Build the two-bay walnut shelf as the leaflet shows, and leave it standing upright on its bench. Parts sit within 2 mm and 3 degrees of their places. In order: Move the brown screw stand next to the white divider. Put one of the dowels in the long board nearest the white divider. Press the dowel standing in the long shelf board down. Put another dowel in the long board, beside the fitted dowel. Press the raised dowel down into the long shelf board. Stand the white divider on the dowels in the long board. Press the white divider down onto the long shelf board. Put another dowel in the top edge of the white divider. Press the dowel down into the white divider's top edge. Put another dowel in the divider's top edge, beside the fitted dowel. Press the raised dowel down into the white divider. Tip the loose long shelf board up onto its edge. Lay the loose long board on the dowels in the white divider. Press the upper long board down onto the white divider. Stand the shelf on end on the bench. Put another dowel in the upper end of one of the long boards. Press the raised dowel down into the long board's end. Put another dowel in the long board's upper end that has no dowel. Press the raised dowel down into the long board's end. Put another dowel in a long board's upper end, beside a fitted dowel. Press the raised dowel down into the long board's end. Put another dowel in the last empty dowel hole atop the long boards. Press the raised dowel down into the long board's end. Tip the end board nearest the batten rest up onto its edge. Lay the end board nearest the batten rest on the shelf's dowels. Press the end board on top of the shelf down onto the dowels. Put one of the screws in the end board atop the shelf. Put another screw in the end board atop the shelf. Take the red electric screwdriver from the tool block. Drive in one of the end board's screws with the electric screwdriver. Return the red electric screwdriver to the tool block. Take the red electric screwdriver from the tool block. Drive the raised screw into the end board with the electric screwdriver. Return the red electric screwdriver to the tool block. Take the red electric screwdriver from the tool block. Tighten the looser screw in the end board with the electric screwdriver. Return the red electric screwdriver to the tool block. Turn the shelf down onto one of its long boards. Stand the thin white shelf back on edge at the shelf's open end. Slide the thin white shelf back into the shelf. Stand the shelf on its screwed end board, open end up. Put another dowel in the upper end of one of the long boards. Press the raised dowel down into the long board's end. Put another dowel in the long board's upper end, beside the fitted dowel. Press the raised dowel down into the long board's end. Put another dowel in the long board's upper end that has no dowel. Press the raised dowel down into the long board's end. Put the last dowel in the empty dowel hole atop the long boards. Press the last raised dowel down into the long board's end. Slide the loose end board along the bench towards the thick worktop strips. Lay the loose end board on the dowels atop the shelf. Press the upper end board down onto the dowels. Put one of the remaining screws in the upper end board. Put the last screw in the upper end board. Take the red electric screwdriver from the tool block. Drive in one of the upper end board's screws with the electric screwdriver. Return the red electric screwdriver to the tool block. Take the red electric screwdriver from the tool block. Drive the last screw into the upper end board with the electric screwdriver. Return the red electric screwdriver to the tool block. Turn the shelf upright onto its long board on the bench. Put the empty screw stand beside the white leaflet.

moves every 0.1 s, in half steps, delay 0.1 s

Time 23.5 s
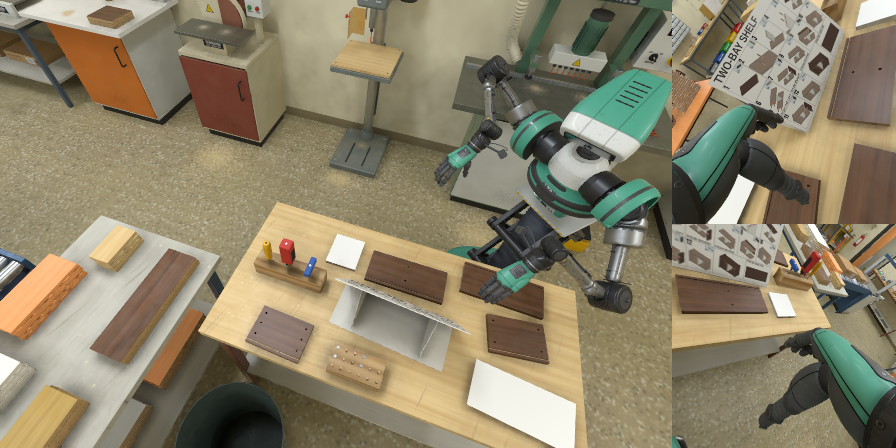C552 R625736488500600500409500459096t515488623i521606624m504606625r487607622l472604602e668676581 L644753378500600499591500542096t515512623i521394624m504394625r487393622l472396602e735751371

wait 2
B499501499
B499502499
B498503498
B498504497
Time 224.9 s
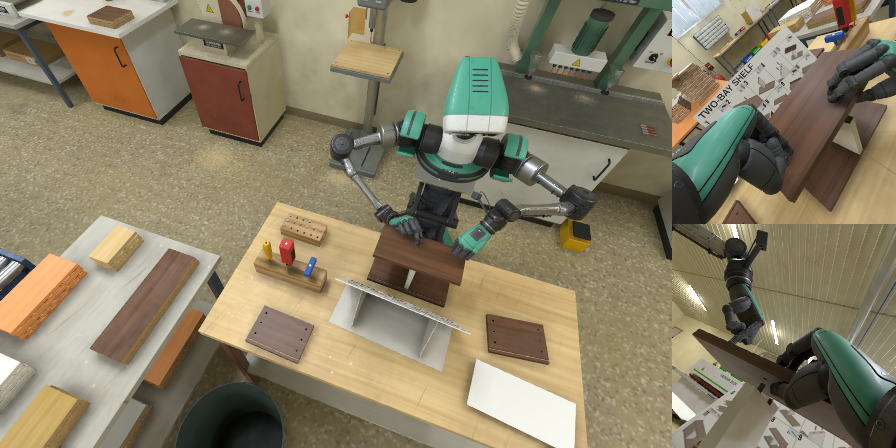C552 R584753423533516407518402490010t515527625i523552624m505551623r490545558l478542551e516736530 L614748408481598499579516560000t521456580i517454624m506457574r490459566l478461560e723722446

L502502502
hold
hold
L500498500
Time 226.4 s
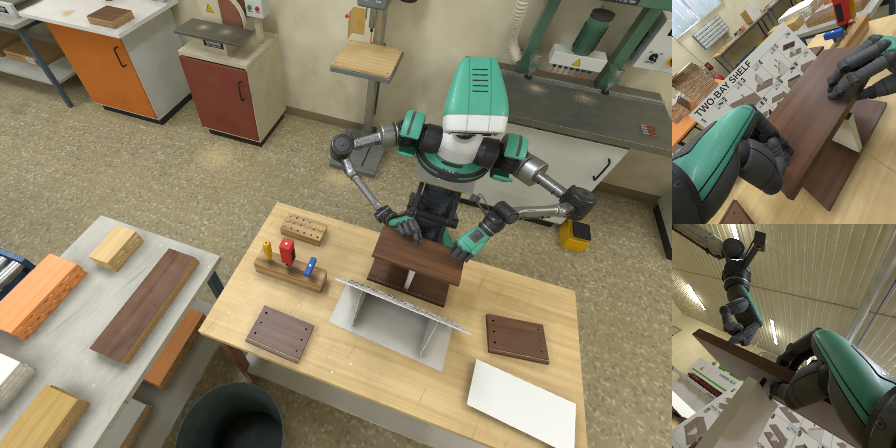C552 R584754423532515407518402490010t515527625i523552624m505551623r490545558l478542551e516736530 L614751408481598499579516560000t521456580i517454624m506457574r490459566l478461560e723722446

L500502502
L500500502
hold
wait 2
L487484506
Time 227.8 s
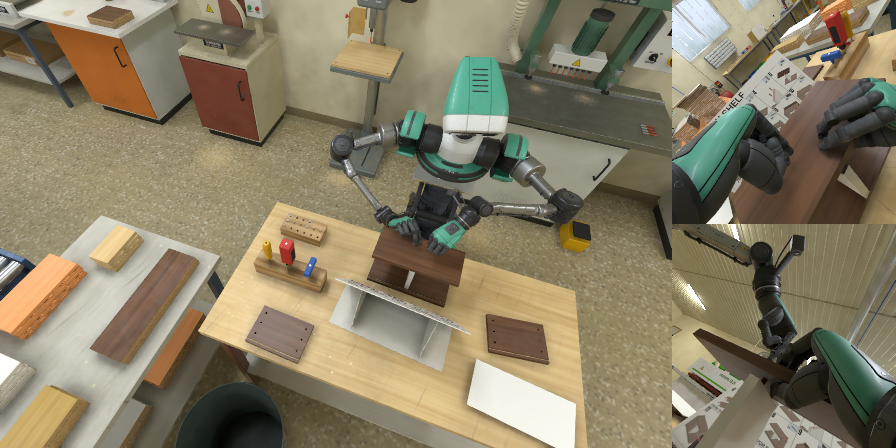C552 R584755423532515407518402490010t515527625i524553625m505551623r490545558l478542551e516737530 L590747410477596486580527554000t521456580i517454624m506457574r490459566l478461560e703720440

L488524502
L500524502
R500500502 L502518502
L500516502
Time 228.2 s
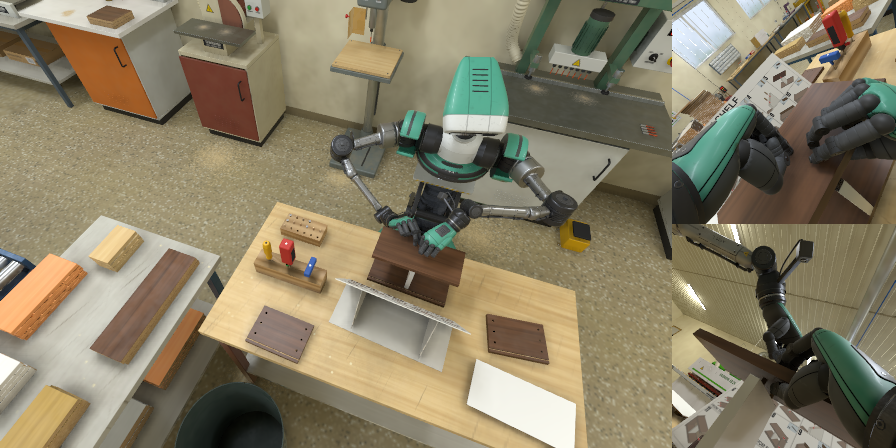C552 R584755423532515407518402490010t515527625i524553625m505551623r490545558l478542551e516737530 L587751410476596484579529554000t521456580i517454624m506457574r490459566l478461560e702722439

R500500502 L500518502
L502518502
Li500498501
Li500497501
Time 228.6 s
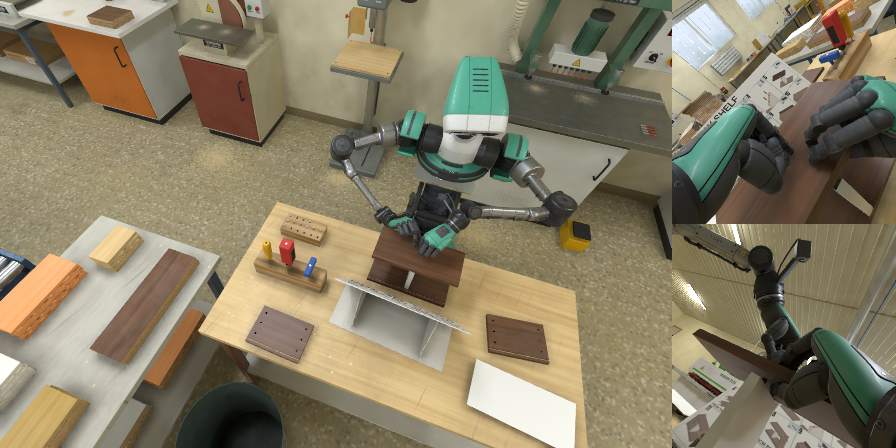C552 R584755423532515407518402490010t515527625i523553625m505551623r490545558l478542551e516737529 L587752410474595483579531553000t521456580i517453624m506457574r490459566l478461560e703723439

hold
R500498500500500500500t502548477i496485493m500494497r500499499
Rt499518495i499495498m500498499r500499500 Li500499500
Rt500499500i501500500m500501500r500500501
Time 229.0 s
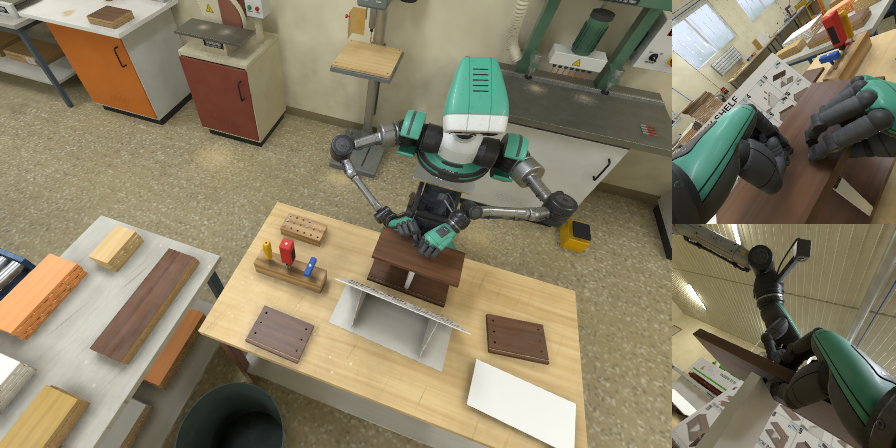C552 R584755423532516407519402490010t515528625i521553625m505551623r489545558l478542551e516737530 L587752410474595483579531553000t521456580i517452625m506457574r490459566l478461560e703723439

Rt500498500i503501500m500501500r501500500 L498516500
Ri501502500m500502500r500501500
R500500500t500500499i500503500m500503500r500500499 Li499500500
Rt500498499i500508500m500508501r500499501l500499501
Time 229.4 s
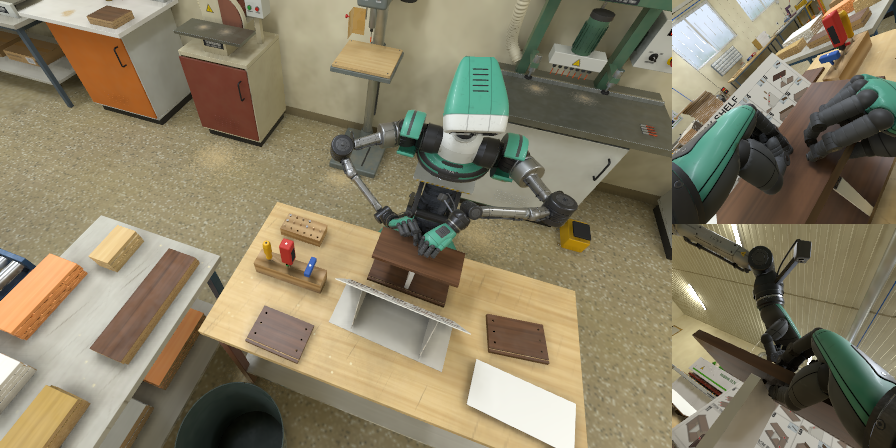C552 R584755423532515407518402490016t516523625i523555625m505553623r490546558l478542551e516737529 L587752410474595483579531553000t521456580i517452624m506457574r490459566l478461560e703723439

Rt500495499i500513501m500514502r500498502l500498504
Rt499491499i501517501m501519502r500496504l500499503
Ri500515500m501517501r500498503l501498503
Rt500497500r500497504l501499504 Li500501500
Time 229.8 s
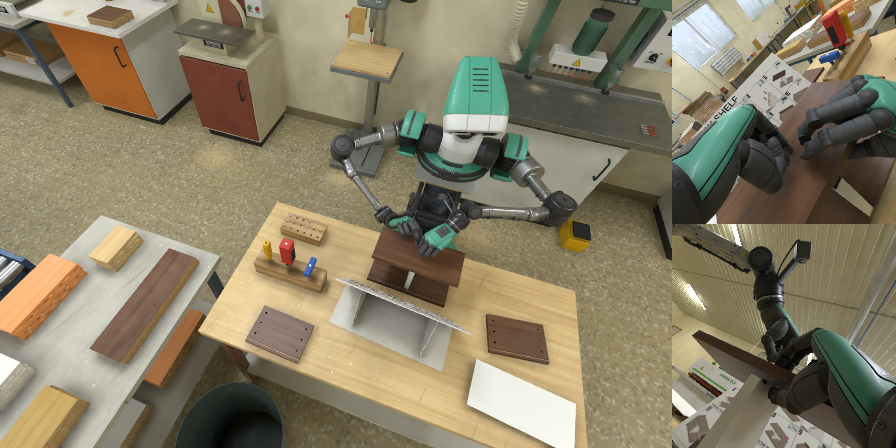C552 R584755423532515407518402490039t515517624i524571626m505570625r490542561l478540554e516737529 L587752410474595483579531553000t521456580i517452624m506457574r490459566l478461560e703723439

Ri500504500r500498504
Rl500501503
Rt500501500l500500502 Li499499500
Rr500500501
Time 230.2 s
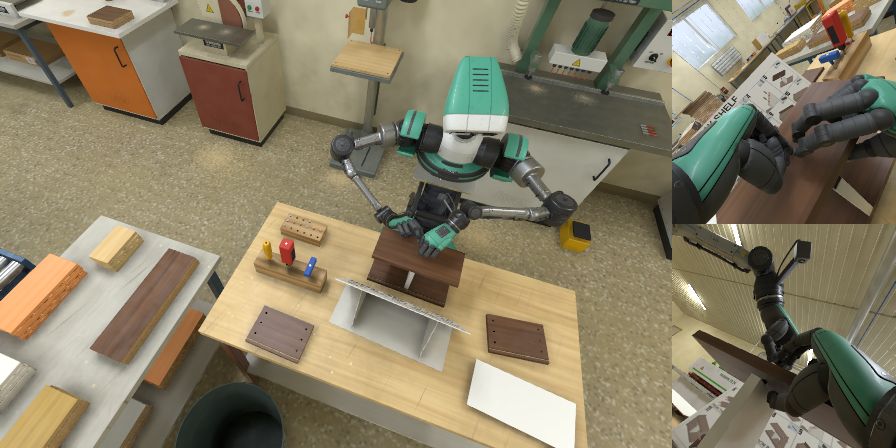C552 R584755423532515407518402490047t515516624i524577625m506577625r490540566l478539559e516737529 L587752410475595483579531553000t521456580i517453624m506457574r490459566l478461560e703723439

Li499498500
hold
Li499497501
R497500504
R491498521
R484498542 Li499497501
R479496554
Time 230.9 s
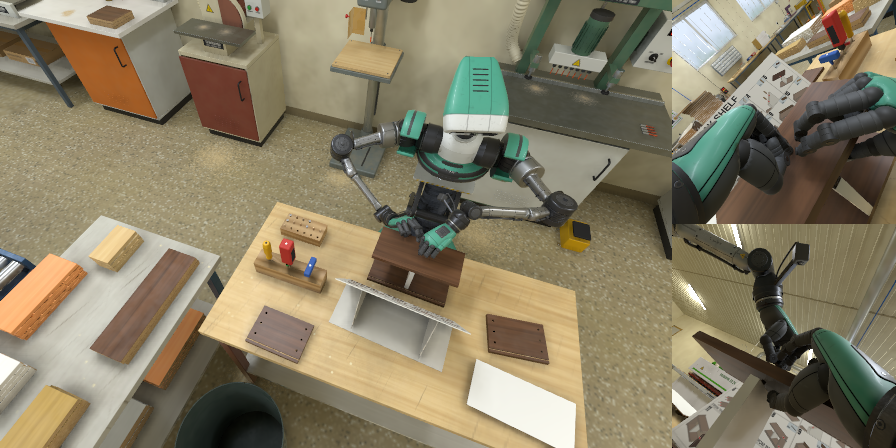C552 R583755426532515407518402490046t515516624i524577625m506577625r490540566l478539559e515736534 L587752410474595483579531553000t521456580i517453624m506457574r490459566l478461560e703723439

R478496558
R479496554
R482498546 Li499497501
R488500527
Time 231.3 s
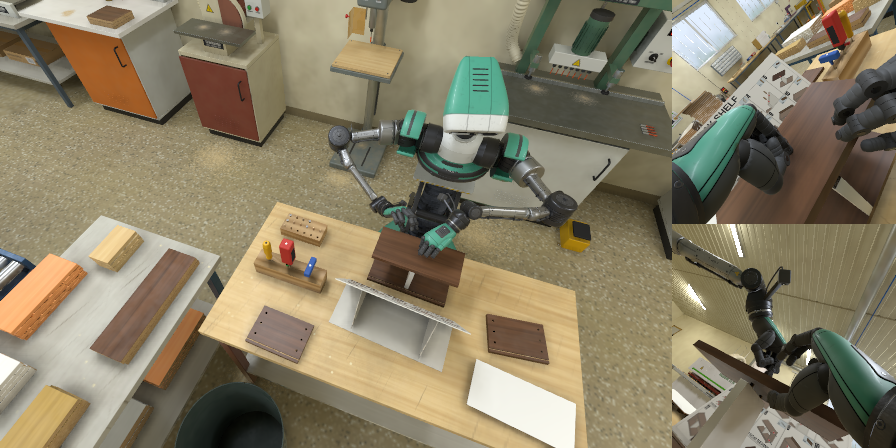C552 R579754439532515406518402490046t515516624i524577625m506577625r490540566l478539559e513736548 L587752410475595483579531553000t521456580i517452624m506457574r490459566l478461560e703723439

hold
hold
hold
hold
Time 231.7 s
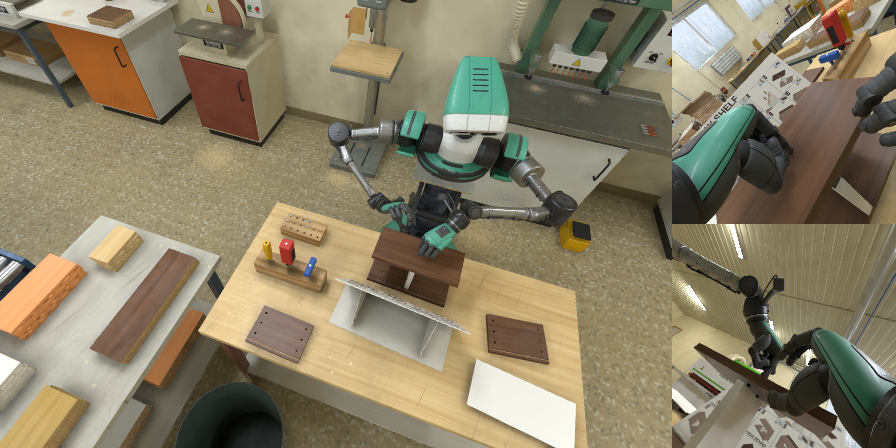C552 R578754441532515407518402490046t515516624i524577625m506577625r490540566l478539559e513736549 L587752410475595483579531553000t521456580i517452624m506457574r490459566l478461560e703723439

hold
hold
R497502496
hold
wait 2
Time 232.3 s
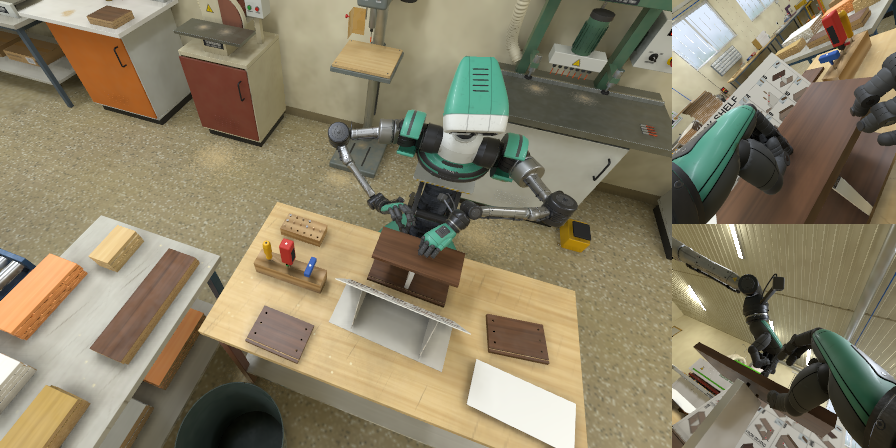C552 R578754440532515407518402490046t515516624i524577625m506577625r490540566l478539559e513736549 L587752410475595483579531553000t521456580i517452624m506457574r490459566l478461560e703723439

L498522498e498498500
L496528497
L496532497
L496536497i499496501
L497540496
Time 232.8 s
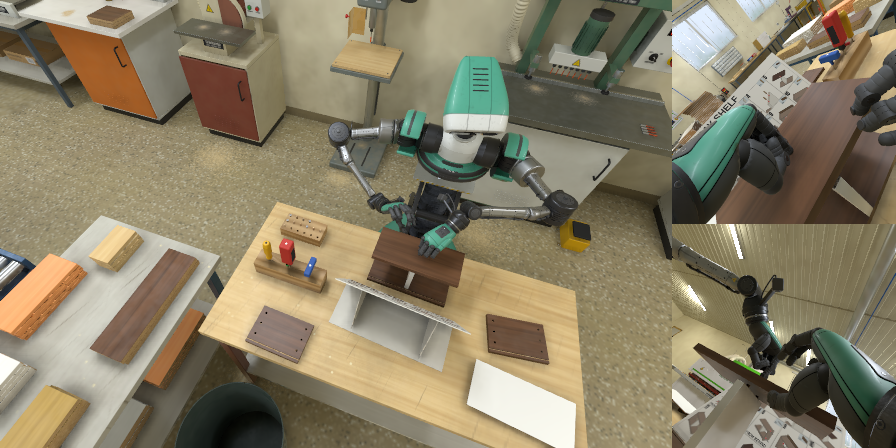C552 R578754441532515407519402490046t515516624i524577625m506577625r490540566l478539559e513736549 L587753410474595483579531553000t521456580i517453624m506457574r490459566l478461560e703722439

L497542496
hold
R497504496 Li499494502
Li499495501
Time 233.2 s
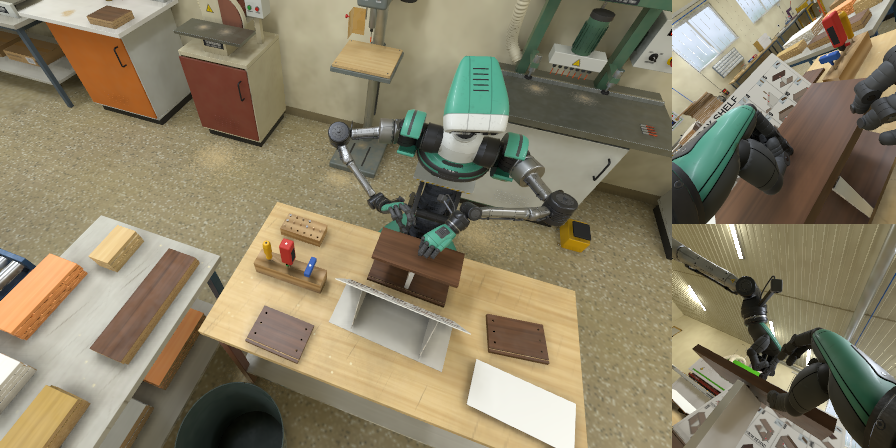C552 R578754441532515407519402490046t515516624i524577625m506577625r490540566l478539559e513736549 L587753410473595482579532553000t521456580i517454624m506457574r490459566l478461560e703723439

Li499494502
L497536496
L496518497
L498500502i499496501
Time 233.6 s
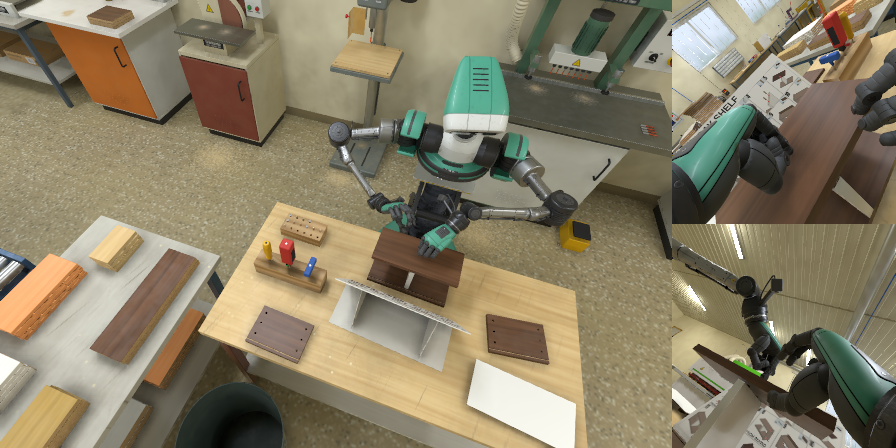C552 R578754441532515407519402490046t515516624i524577625m506577625r490540566l478539559e513736549 L587753410473595483579532553000t521456580i517453624m506457574r490459566l478461560e703723439

L507490523i499495501
L518484549
L526488560i500502500
L525500556i500501500
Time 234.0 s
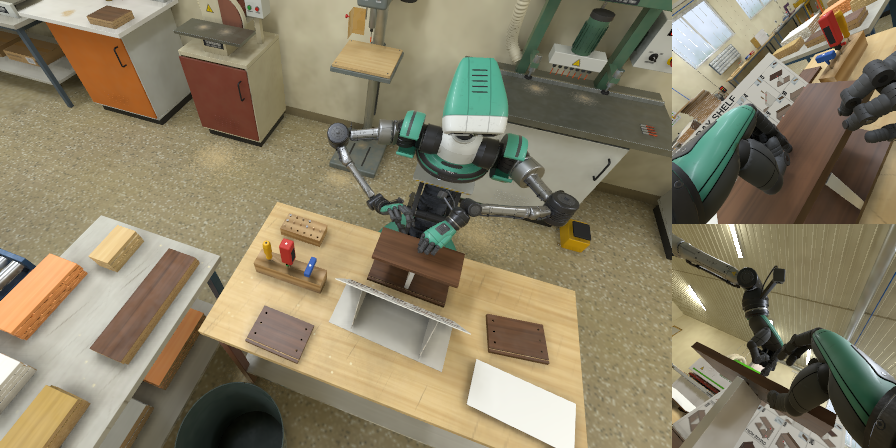C552 R577754440532515407518402490046t515516624i524577625m506577625r490540566l478539559e513736549 L589751417475595484579530554000t521456580i517448625m506457574r490459566l478461560e706721440

L515516536i500502500
L504526517i500503499
L497530504
L498532500
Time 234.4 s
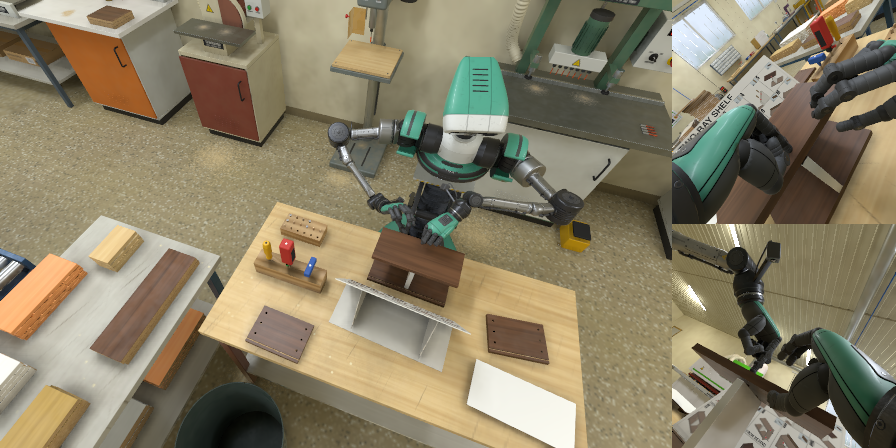C552 R578754440532515407518402490046t515516624i524577625m506577625r490540566l478539559e513736549 L592753423475595483579531554000t521456580i517450625m506457574r490459566l478461560e708722441

L498538500
L496542497
L496546497
L496548497
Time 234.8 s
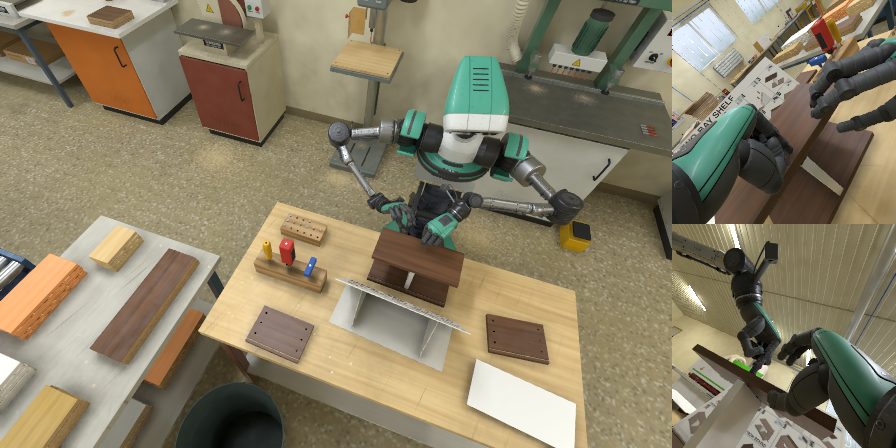C552 R578754441532515407519402490046t515516624i524577625m506577625r490540566l478539559e513736549 L591754423473594482578533553000t521456580i517451625m506457574r490459566l478461560e709723441

hold
L497548496i500501500
L498548498
hold
L496548497i500501500
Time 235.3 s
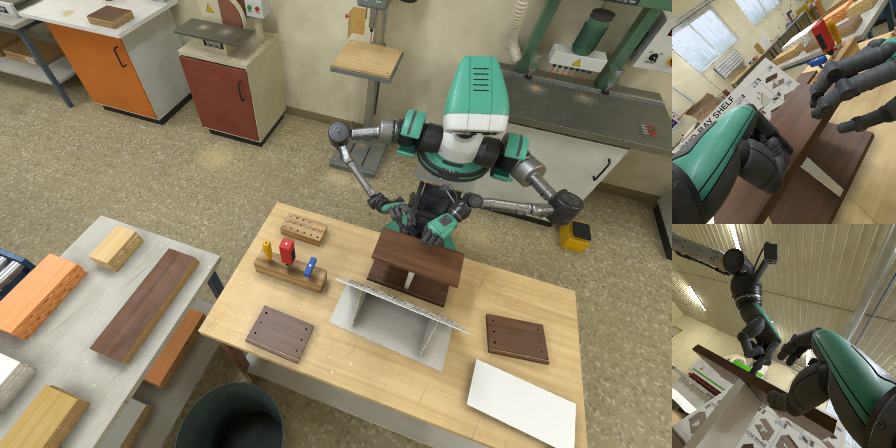C552 R578754441532515407519402490046t515516624i524577625m506577625r490540566l478539559e513736549 L592754423472594482578533553000t521456580i517450625m506457574r490459566l478461560e709723441

hold
hold
L495524495i500502499
L493504491
L486492472
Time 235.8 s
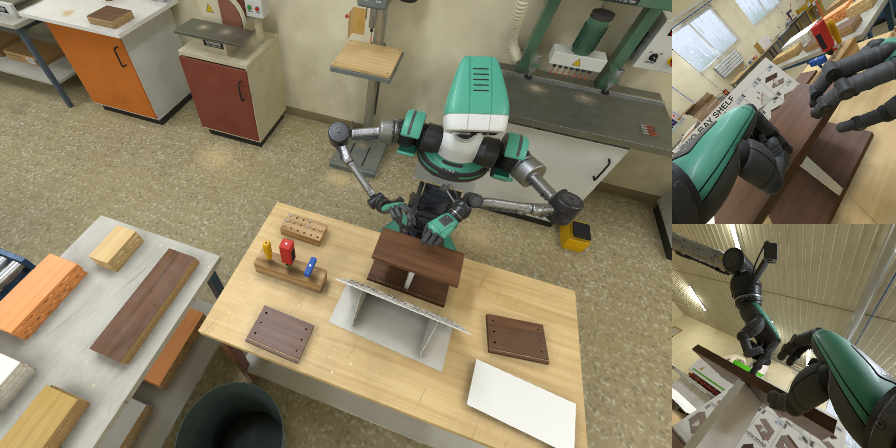C552 R578754441532515407519402490046t515516624i524577625m506577625r490540566l478539559e513736549 L591754423474595483579532553000t521456580i517451625m506457574r490459566l478461560e708723440

L480484451i500501500
L476482438
L476490436i500499500
L476500436i500498501e468494496
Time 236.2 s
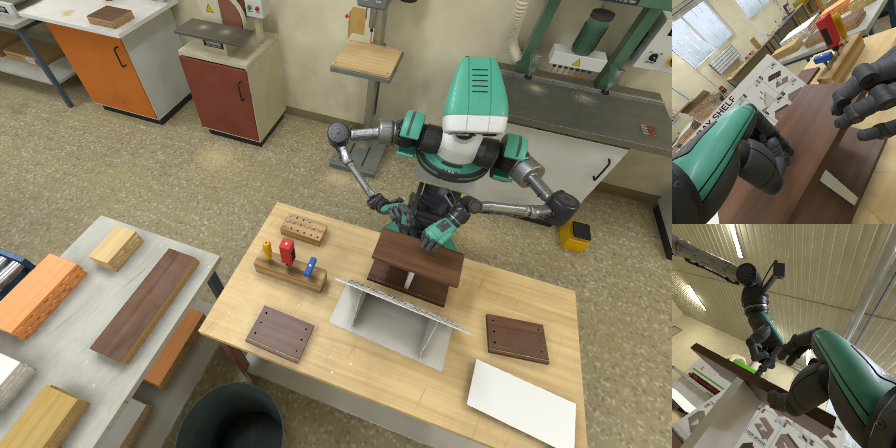C552 R578754440532515407518402490046t515516624i524577625m506577625r490540566l478539559e513736549 L587751413476596484579529553000t521456580i518454624m506457574r490459566l478461560e702722439

L476506438
L480510451
L488520468
L494524483
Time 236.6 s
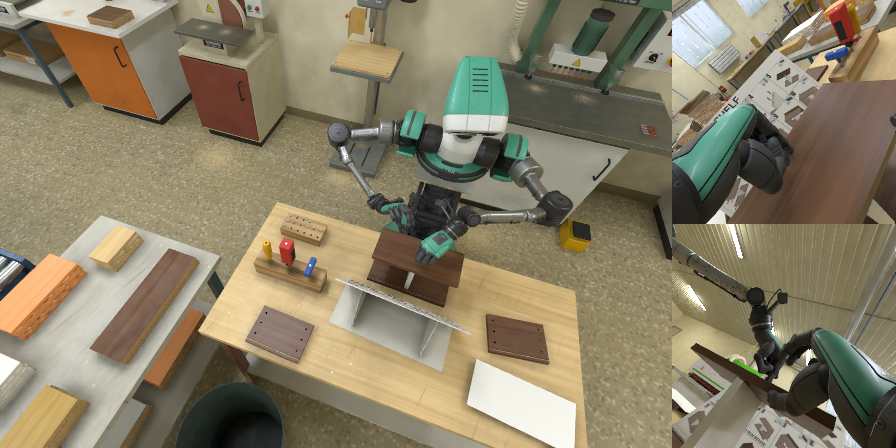C552 R578754440532515407518402490046t515516624i524577625m506577625r490540566l478539559e513736549 L583753401476596484579529553000t521456580i518452625m506457574r490459566l478461560e697722439

L495528491
L499536494
L499542494i499497501
L499546494
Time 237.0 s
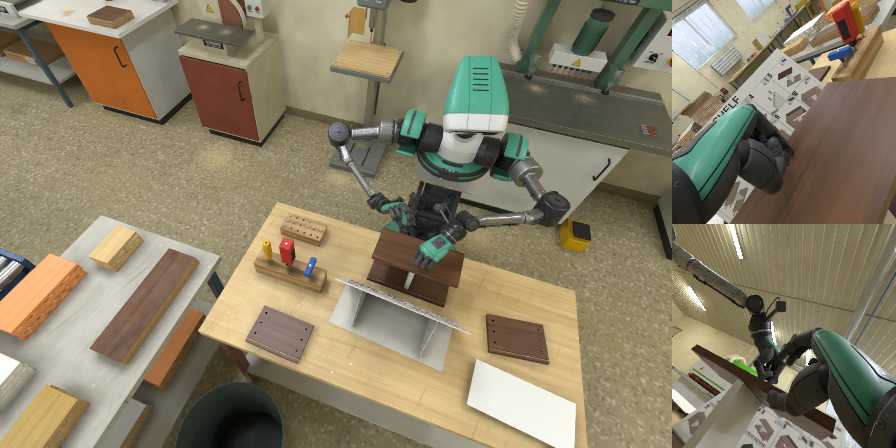C552 R578754441532515407519402491046t515516624i524577625m506577625r490540566l478539559e513735549 L582754400474595483579531553000t521456580i518455624m506457574r490459566l478461560e696723438

L499548494i499496501
L499548492i499495502
hold
L499550494i499494502
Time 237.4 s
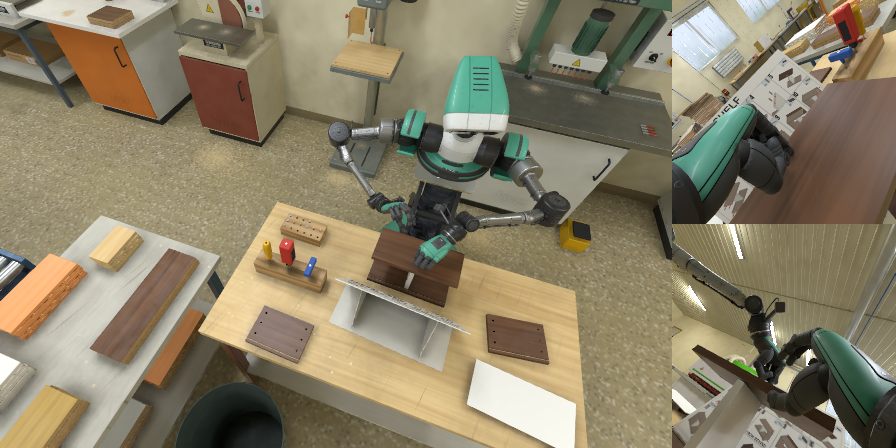C552 R578754441532515407519402491046t515516624i524577625m506577625r490540566l478539559e513736549 L582754400473595483579532553000t521456580i518455623m506457574r490459566l478461560e696724438

L501550496
Li498493502
L499550494
Li498493502
Li498492503
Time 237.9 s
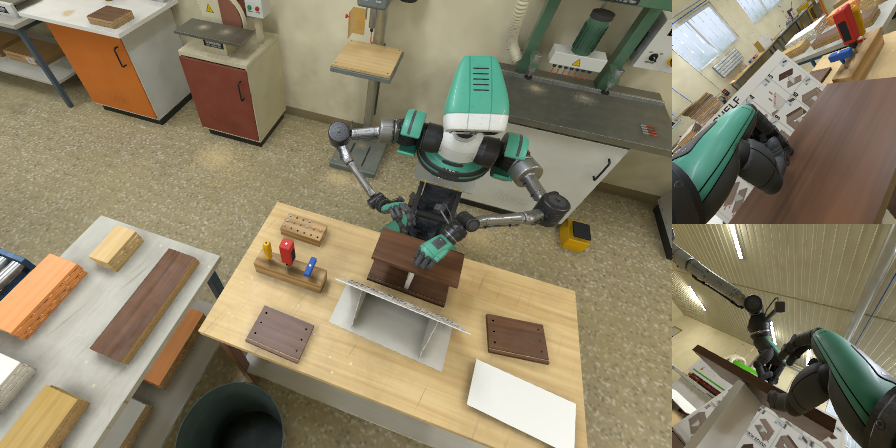C552 R578754441532515407519402491046t515516624i524577625m506577625r490540566l478539559e513736549 L582754400473595483579533553000t521456580i518454623m506457574r490459566l478461560e696724438

Li498491503
hold
R495502495 L497546492i498493502
R491502505 L497528492
R488500515 L499508494
